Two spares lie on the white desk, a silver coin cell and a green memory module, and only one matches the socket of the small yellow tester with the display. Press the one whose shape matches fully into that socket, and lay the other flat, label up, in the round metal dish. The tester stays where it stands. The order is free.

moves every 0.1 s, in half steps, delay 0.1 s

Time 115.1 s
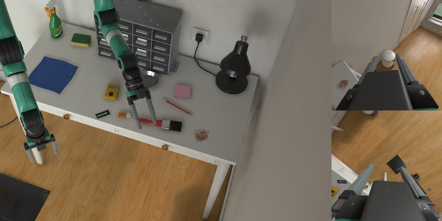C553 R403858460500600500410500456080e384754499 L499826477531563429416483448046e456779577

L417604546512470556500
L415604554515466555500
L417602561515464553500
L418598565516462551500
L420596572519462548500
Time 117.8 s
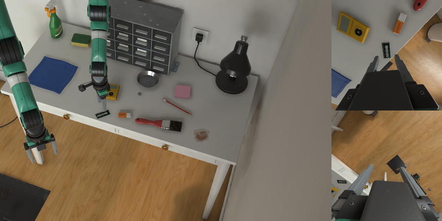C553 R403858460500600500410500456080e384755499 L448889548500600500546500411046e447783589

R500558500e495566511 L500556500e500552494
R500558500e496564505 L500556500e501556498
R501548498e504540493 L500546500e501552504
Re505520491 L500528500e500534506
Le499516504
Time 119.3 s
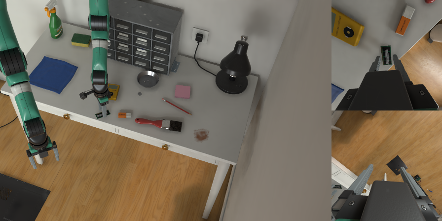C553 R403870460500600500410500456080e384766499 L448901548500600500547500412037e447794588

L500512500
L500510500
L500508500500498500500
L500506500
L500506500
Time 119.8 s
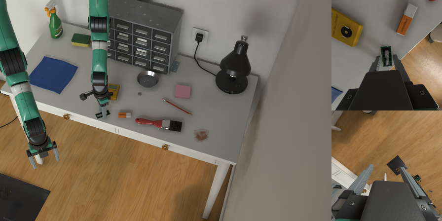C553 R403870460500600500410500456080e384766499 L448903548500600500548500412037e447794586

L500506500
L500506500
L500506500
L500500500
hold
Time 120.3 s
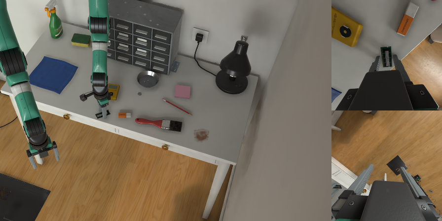C553 R403870460500600500410500456080e384767499 L448904548500600500548500412037e447794584

hold
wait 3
L500500500500500500496
hold
L500500500500500500492
hold
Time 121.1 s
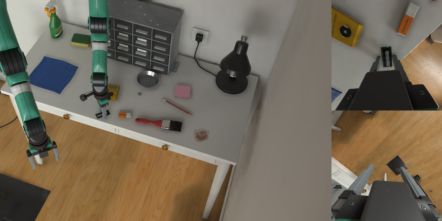C553 R403870460500600500410500456080e384767499 L448904548500600500548500412030e447794584

L500500500500500500494
hold
hold
hold
L500490500
L504478499498502499500
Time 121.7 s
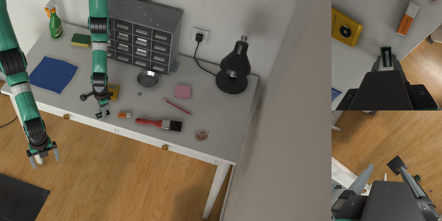C553 R403870460500600500410500456080e384767499 L448904548500600500548500412029e447794585

L512460502490504499500
L527446508482508499500
L555442525479514494500
L585446543481520488500
L607464562490526484500
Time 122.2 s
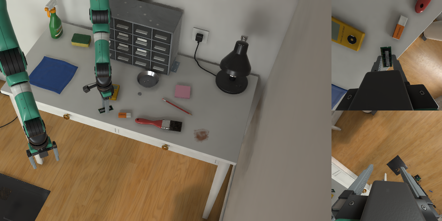C553 R403870460500600500410500456080e383767499 L456894551502599489541489409029e445794604

L613482574499530483500
L612496584508532481500
L608500591512530483500
L602500598513530483500
L598500605515530486500
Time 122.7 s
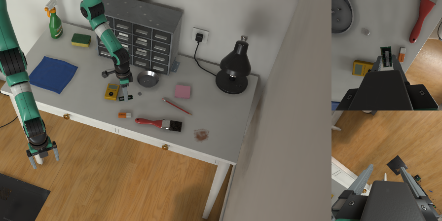C553 R403870460500600500410500456080e383767499 L479891568509599489519488403029e436793606

L591500613519532487500
L585502620520532489500
L575504625521532492500
L567510623520530498500
L548524602515524507500
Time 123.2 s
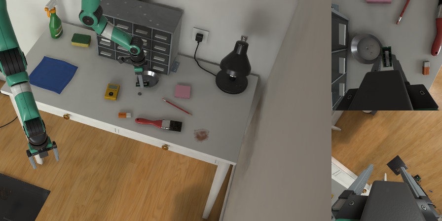C553 R403870460500600500410500456080e383767499 L497892592515599498495498400029e439794597

L532536574510518516500
L513534541505510518500
L504524520502504515500
L498512506501500511500
hold
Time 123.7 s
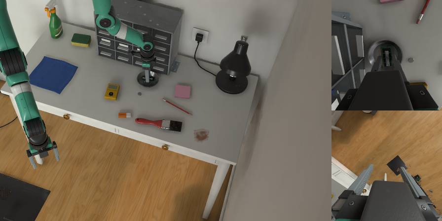C553 R403870460500600500410500456080e383767499 L500898602505600501487501401029e453794597

hold
hold
hold
L499504502499500502500
L499508502499500504500
L499510502498500506500
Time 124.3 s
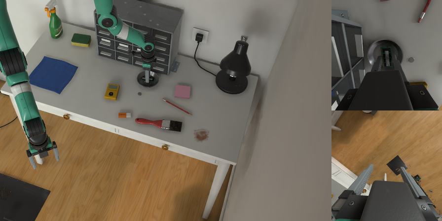C553 R403870460500600500410500456080e384767499 L500898602503600501487501401029e455794597

L499510502498500506500
L498510501
L500510500
L500512500
L501510498
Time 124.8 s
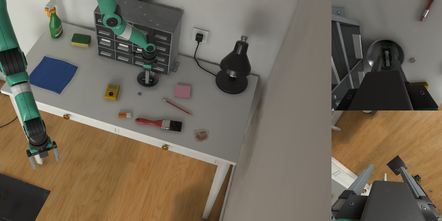C553 R403870460500600500410500456080e384767499 L500901602500600500487500401029e460794598

L500510500
hold
L500506500
L500506500
L500506500
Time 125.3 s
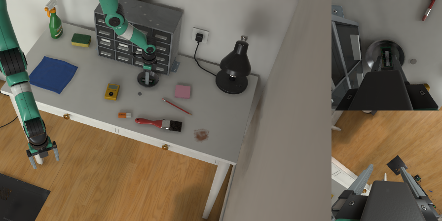C553 R403870460500600500410500456080e384767499 L500902602500600500487500401029e462793598

L500500500
hold
hold
hold
hold
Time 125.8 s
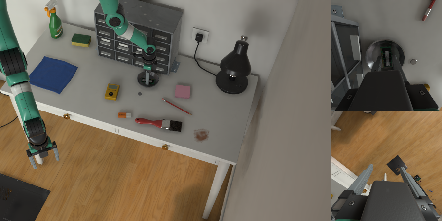C553 R403870460500600500410500456080e384767499 L500902602500600500487500401029e462793598

hold
L500500500500500500510
L500500500500500500503
L500500500500500500509
hold
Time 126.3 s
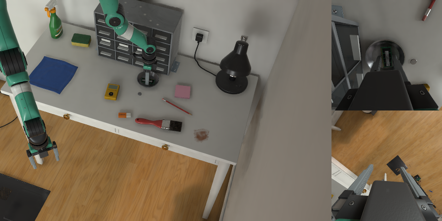C553 R403870460500600500410500456080e384767499 L500902602500600500487500401033e462793598

hold
hold
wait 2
L500492500
L499482498501500498497
L500468494501500490500
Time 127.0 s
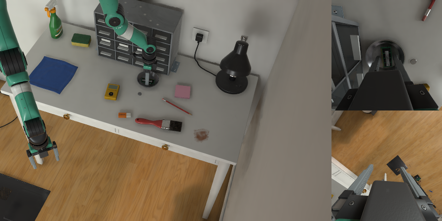C553 R403870460500600500410500456080e384767499 L500901602500600500487500401038e460794598

L496456484502502480500
L487450459499500475500
L473454431496500478500
L461480407495500490500
L456510403494500505500
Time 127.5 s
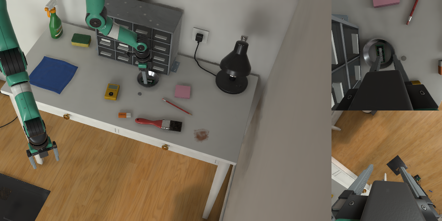C553 R403870460500600500410500456080e384767499 L497892592514599499487501401035e440794597

L462536424497500516500
L473544452499500523500
L484538478502500520500
L492524491502500515500
L497512497
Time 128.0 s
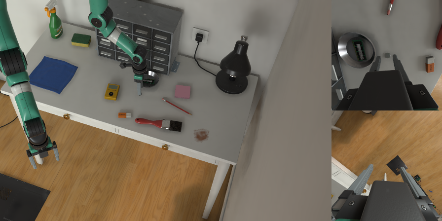C553 R403870460500600500410500456080e384767499 L491899582502600500487500401035e449795596

hold
hold
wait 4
L498502499500500500493
L498506499
L498510499
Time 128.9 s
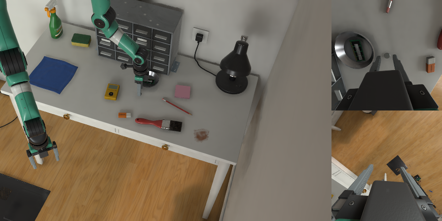C553 R403870460500600500410500456080e384767499 L491900582500600500487500401035e451795595

L500512500
L500512500
L500510500
L500510500
L500510500
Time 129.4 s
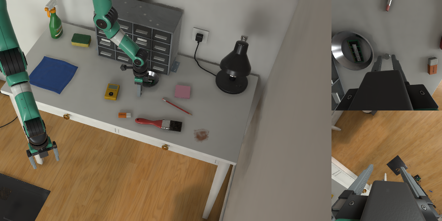C553 R403870460500600500410500456080e384767499 L491903582500600500487500401028e453794594

L500510500
L500508500
L500508500
L500506500
L500506500
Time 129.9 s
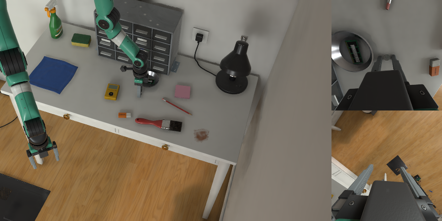C553 R403870460500600500410500456080e384767499 L491904582500600500487500401028e455794594

L500500500
hold
hold
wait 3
L500500500500500500496
hold
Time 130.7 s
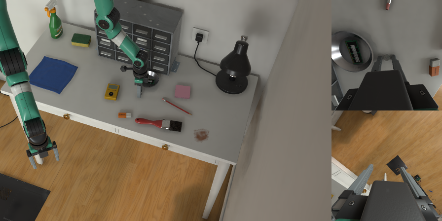C553 R403870460500600500410500456080e384767499 L491904582500600500487500401028e455794594

L500498500
hold
L500498500500500500476
L500500500
hold
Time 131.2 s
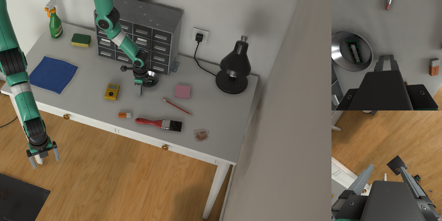C553 R403870460500600500410500456080e384767499 L491904582500600500487500401018e455794594

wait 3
L500490500
L497476497
L487456488497500491500
L472442475493500483500
L439442459489500482500
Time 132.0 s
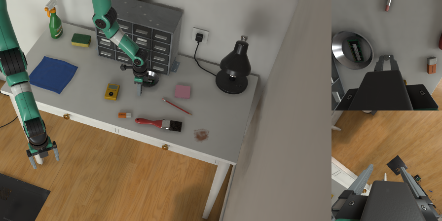C553 R403870460500600500410500456080e384767499 L490899581503600499487500401018e445795597

L409452449487500488500
L382470456488500498500
L369486471491500508500
L379496493495500511500
L398500507498500512500
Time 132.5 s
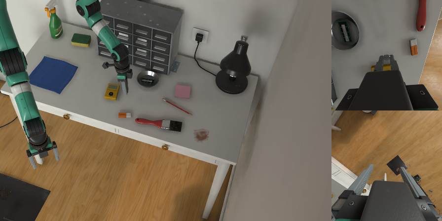C553 R403870460500600500410500456080e384767499 L469891573508599493487494401018e433791614

L429500514
L454500513502500509500
L477500508501500504500
hold
hold
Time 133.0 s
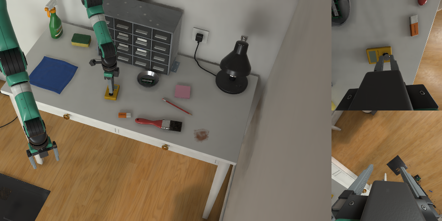C553 R403870460500600500410500456080e384767499 L457891575503600493487494401018e436790621

hold
hold
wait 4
L498510501502500501500
L498518501506500502500
L498526501507500504500
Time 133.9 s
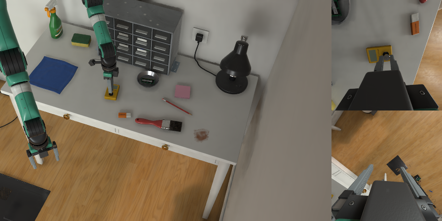C553 R403870460500600500410500456080e384767499 L456892575502600494487495401018e437790620

L498526501509500505500
L499524502509498505500
L499518502
L499514502504500501500
L499510502
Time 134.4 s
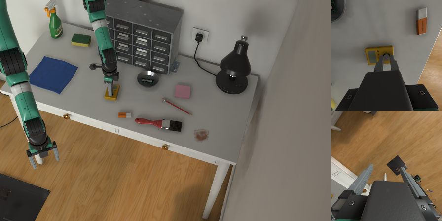C553 R403870460500600500410500456080e384767499 L456897576500600500488500401018e439792615

L500508500
L500506500
L500506500
L500506500
L500508500
L500510500
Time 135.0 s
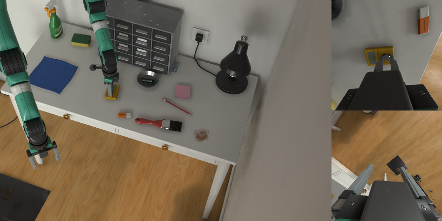C553 R403870460500600500410500456080e383767499 L456898576500600500488500401018e440792614

L500512500
hold
hold
hold
L500506500
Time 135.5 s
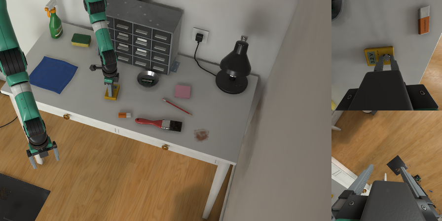C553 R403871460500600500410500456080e383767499 L456899576500600500488500401018e440792614

L500502500
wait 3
L500500500500500500510
L500498500500500500504
hold
L500496500500500500508
L500490500
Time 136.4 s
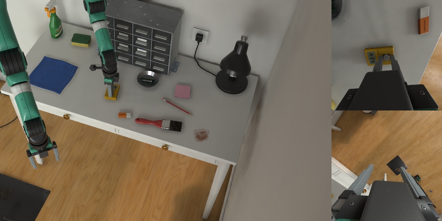C553 R403870460500600500410500456080e384767499 L456898576500600500488500401022e439792614

L500482500496500499500
L500460500489500495500
L499440504481500492540
L495418511478500491540
L492410520480500492535
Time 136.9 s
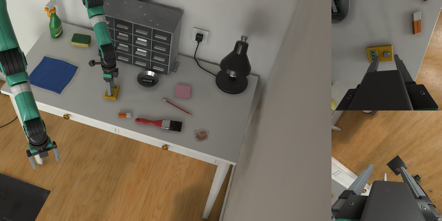C553 R403870460500600500410500456080e383767499 L456889576503600492488492401059e435788624

L487416528483500493500
L486430531489500495500
L488452526493500496500
L492470520e482476530
L497486511
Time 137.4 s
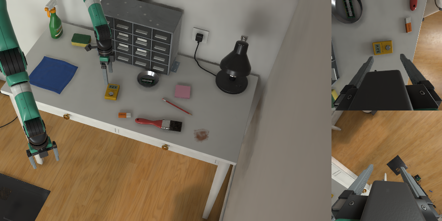C553 R403870460500600500410500456080e383767499 L453875582507598483487484402079e429780638

hold
L500498500
hold
hold
hold
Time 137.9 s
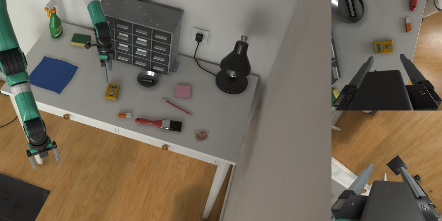C553 R403870460500600500410500456080e384766499 L453874583507598483487484402079e428779639

hold
hold
hold
hold
hold
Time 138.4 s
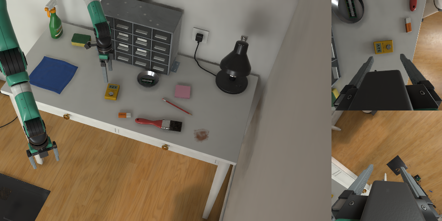C553 R403870460500600500410500456080e384766499 L453874583507598483487484402079e428779639

hold
hold
hold
hold
hold
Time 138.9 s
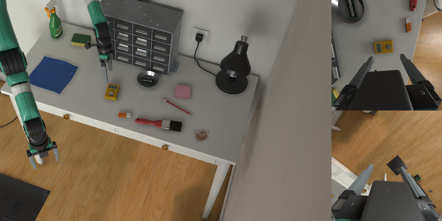C553 R403870460500600500410500456080e384766499 L453874583507598483487484402079e428779639

done
